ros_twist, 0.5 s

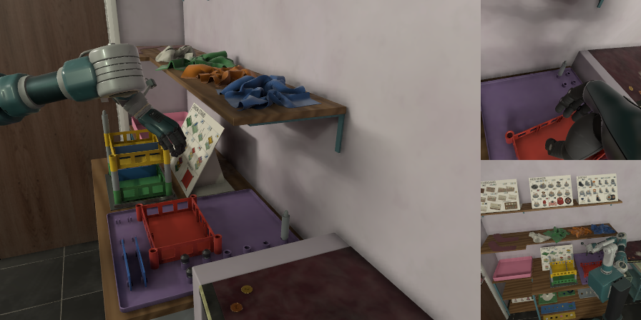R 527 -218 270, 28 9 -95, 37 -93 2, 41, tips 15 18 124, 21 75 126, 4 75 125, -13 76 121, -28 78 109. Base. Camera -66 -1144 679, 64 67 -38, 73 -69 1

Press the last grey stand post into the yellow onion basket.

twist: {linear: {x: 0.019, y: -0.220, z: -0.083}, angular: {x: 0.02, y: -0.02, z: 0.30}}
gripper: {position: 0.042}
thumb: {thumb_x: 0.000, thumb_y: 0.000, thumb_z: 0.000}
index: {index_x: 0.000, index_y: 0.000, index_z: 0.000}
middle: {middle_x: 0.000, middle_y: 0.000, middle_z: 0.000}
ring: {ring_x: 0.000, ring_y: 0.000, ring_z: 0.000}
little: {little_x: 0.000, little_y: 0.000, little_z: 0.000}
cmd_vel: {linear: {x: 0.000, y: 0.000}, angular: {z: 0.000}}
